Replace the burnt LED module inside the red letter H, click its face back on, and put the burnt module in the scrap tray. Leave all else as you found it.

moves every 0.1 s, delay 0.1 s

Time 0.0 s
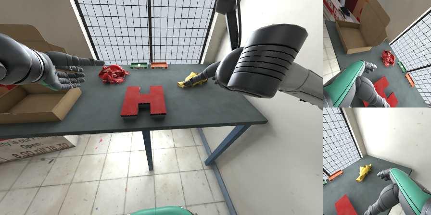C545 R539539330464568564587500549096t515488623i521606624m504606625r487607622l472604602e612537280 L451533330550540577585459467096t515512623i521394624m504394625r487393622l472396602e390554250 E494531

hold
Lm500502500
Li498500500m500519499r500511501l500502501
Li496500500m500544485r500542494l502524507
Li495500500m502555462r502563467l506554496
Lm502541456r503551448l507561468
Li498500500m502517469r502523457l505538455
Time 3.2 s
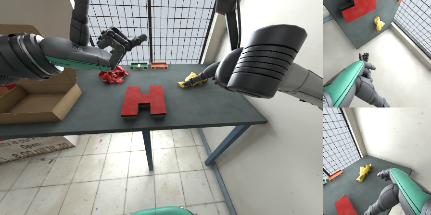C545 R539539330464568564587500549096t515488623i521606624m504606625r487607622l472604602e612537280 L484499318561429536437429467072t515512623i515394624m506456575r490460566l479461560e382543238 E494531

L479480516471500463500
L479488521470499462500e501498504
L480498526468498461500e503501509
L482511529466497463500e504502511
L484522529465495466500e504501512
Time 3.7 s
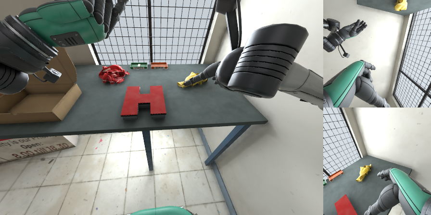C545 R539539330464568564587500549096t515488623i521606624m504606625r487607622l472604602e612536280 L471493330507437577402479492072t515512623i515394624m506456575r490460566l479461560e381540239 E494531

L487532526464494470500
L491542521463494473500
L495547515463493476500
L498551508464493480500
L501552500465493484500e504497509
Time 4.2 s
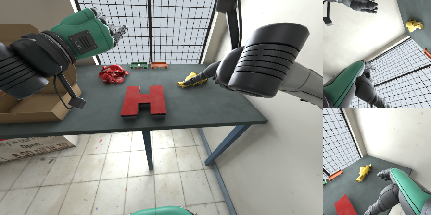C545 R539539330464568564587500549096t515488623i521606624m504606625r487607622l472604602e612536280 L464516343478505598405523478072t515512623i515394624m506456575r490460566l479461560e384541245 E494531

L503551494466493487500e503495509
L504547488468494490500e504496509
L505545484470494492500e503498508
L505540480473495494500e504498507
L504534478475495496500e503498507
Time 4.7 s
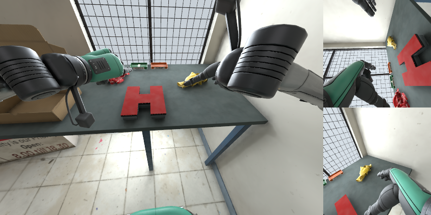C545 R539539330464568564587500549096t515488623i521606624m504606625r487607622l472604602e612537280 L466546337474563574415521452072t515512623i515394624m506456575r490460566l479461560e386540249 E494531

L503529478478496498500e504498507
L503524480481497499500e503498506
L503518482484498499500e503498505
L502514485487498500500e502498504
L501510489491498500500
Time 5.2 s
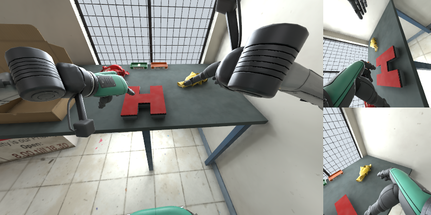C545 R539539330464568564587500549096t515488623i521606624m504606625r487607622l472604602e612537280 L467560325473585545418505442072t515512623i515394624m506456575r490460566l479461560e387539252 E494531

L500505493495499500500
L500502496
L500500499499500500500
hold
hold
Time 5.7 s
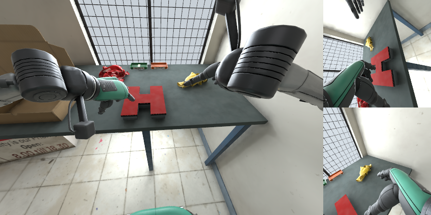C545 R539539330464568564587500549096t515488623i521606624m504606625r487607622l472604602e612537280 L467563322473588538419500441072t515512623i515394624m506456575r490460566l479461560e387539253 E494531

hold
B501501497
B503505490
B507510479
B510515467
B514519456
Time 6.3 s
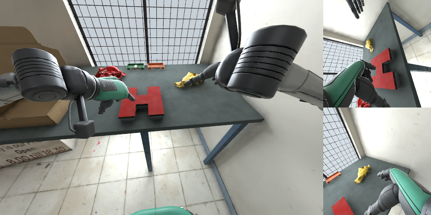C545 R539539330464568564587500549096t515488623i521606624m504606625r487607622l472604602e612537281 L467563322473588538419500441072t515512623i515394624m506456575r490460566l479461560e387539251 E494531

B517524447
L500500500 B520527440
B522530433
B524531428
B525533424
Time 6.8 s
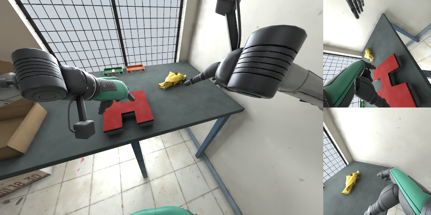C545 R539539330464568564587500549096t515488623i521606624m504606625r487607622l472604602e612537282 L467563322473588538419500441072t515512623i515394624m506456575r490460566l479461560e388539249 E494531

B525534423
B525534423
B525532425
B524531428
B522529433
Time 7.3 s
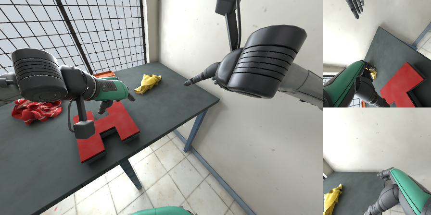C545 R539539330464568564587500549096t515488623i521606624m504606625r487607622l472604602e612537282 L468563322473588538419500441072t515512623i515394624m506456575r490460566l479461560e388539249 E494531

B519526440
B516523448
B513519458
B510515468
B506509479
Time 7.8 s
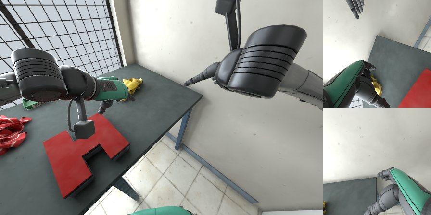C545 R539539330464568564587500549096t515488623i521606624m504606625r487607622l472604602e612537280 L468563322473588538419500441072t515512623i515394624m506456575r490460566l479461560e388538251 E494531

B503504490
hold
hold
hold
hold
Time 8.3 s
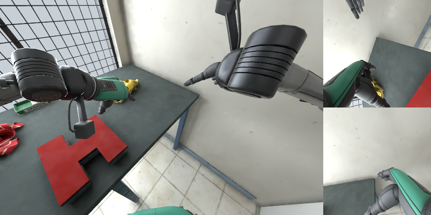C545 R539539330464568564587500549096t515488623i521606624m504606625r487607622l472604602e612537280 L467563322473588538419500441072t515512623i515394624m506456575r490460566l479461560e387539253 E494531

E501500
E514503
E542508
E573514
E593517
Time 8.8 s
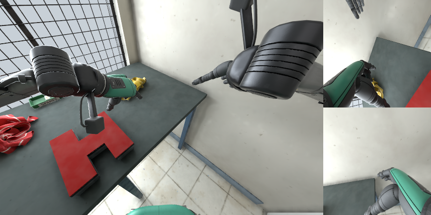C546 R548539327470568567591500541096t515488623i521606624m504606625r487607622l472604602e617536270 L476563325476588540414500449072t515512623i515394624m506456575r490460566l479461560e390538264 E499532

E593517
E571513
hold
hold
hold
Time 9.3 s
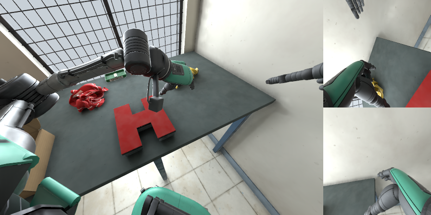C549 R582538305497568573600500504096t515488623i521606624m504606625r487607622l472604602e624536226 L515562330493588546401500484072t515512623i515394624m506456575r490460566l479461560e412538305 E522536

hold
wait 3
L491500506500499500500t500495501i500505501
L481500514501497500500t500489502i500510502
L470501521501496501500t500489501i500512501
L463502526501495501500t500487500i500513500
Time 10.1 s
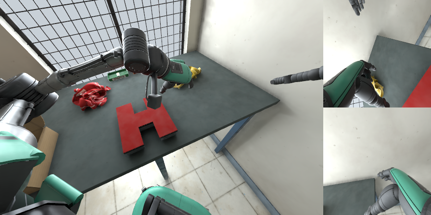C549 R583538304498568573600500503096t515488623i521606624m504606625r487607622l472604602e624536225 L512562333492588547401500483064t515507624i515400625m506456575r490460566l479461560e409537304 E522536

L460502529502494500500t500490500i500511500
L459502530502494500500t500489500i500512500
L458502530501494501500t500488500i500512500
L458501530501493501500t500489500i500511500
L459501530502493501500t500491500i500505500
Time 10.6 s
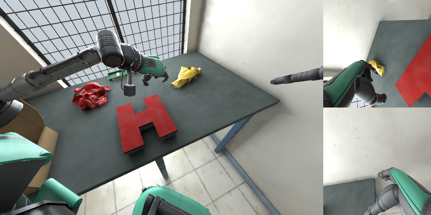C549 R583538304498568573600500503096t515488623i521606624m504606625r487607622l472604602e624536225 L490564348487587548404500473036t515489625i516420625m506456575r490460566l479461560e395533291 E522536

L459502530502494501500t500499500i500504500
L459502531502494501500t501484497i502519496m500500497r500500498l500500498
L459502531502494501500t500498500i500501500m500500499r500500499l500501500
L458502530502494501500t500489498i500508498m500500499r500500499l500500499
L458501530502494501500t499506501i498491502m500500502r500500501l500500501
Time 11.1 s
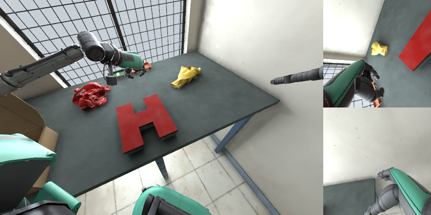C549 R583538304498568573600500503096t515488623i521606624m504606625r487607622l472604602e624536225 L467565365480585548408499462013t516474623i517436624m506456573r490460565l479461559e389530282 E522536

L459501530502494501500i499494501m500500501
L459502530502494501500
L459502530501494500500
L460502531502494500500
L462506532502494501500
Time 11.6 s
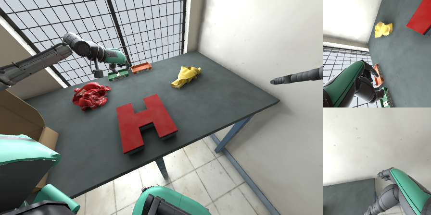C549 R583538304498568573600500503096t515488623i521606624m504606625r487607622l472604602e624536225 L444566382473584548412500452023t515480624i515427626m506456574r490460566l478461559e387529280 E522536

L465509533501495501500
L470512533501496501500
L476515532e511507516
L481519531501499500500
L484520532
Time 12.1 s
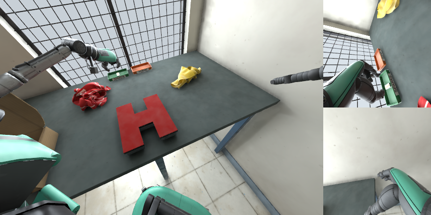C549 R583538304498568573600500503096t515488623i521606624m504606625r487607622l472604602e624536225 L425572399469583547417500445023t515480624i515427626m506456574r490460566l478461560e392532287 E522536

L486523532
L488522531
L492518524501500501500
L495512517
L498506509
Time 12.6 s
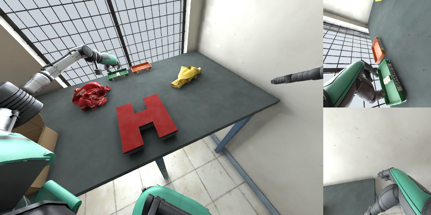C549 R583538304498568573600500503096t515488623i521606624m504606625r487607622l472604602e624536225 L418583415468582547417500444023t515480624i515427626m506456574r490460566l478461560e403539298 E522536

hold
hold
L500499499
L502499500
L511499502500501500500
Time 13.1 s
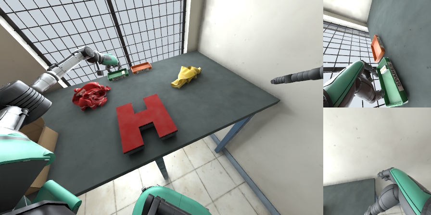C549 R583538304498568573600500503096t515488623i521606624m504606625r487607622l472604602e624536225 L417584418468582547417500444023t515480624i515427626m506456574r490460566l478461560e406540301 E522536

L521499504500503500500
L523500505500503500500
L520500504500503500500
L512499502
hold
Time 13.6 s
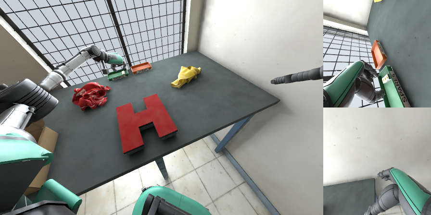C549 R583538304498568573600500503096t515488623i521606624m504606625r487607622l472604602e624536225 L426585420470582549415500448023t515480624i515427626m506456574r490460566l478461560e409540303 E522536

hold
hold
L499506503
L498513505
L498516504
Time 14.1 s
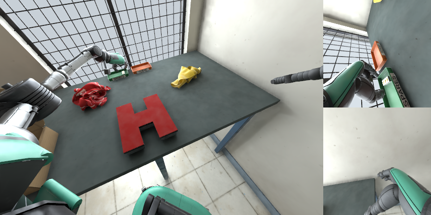C549 R583538304498568573600500503096t515488623i521606624m504606625r487607622l472604602e624536225 L427586421470582549414500448023t515480624i515427626m506456574r490460566l478461560e410541304 E522536

L499514502501500500500
L500511500
L500508499
L500507500
L500506500
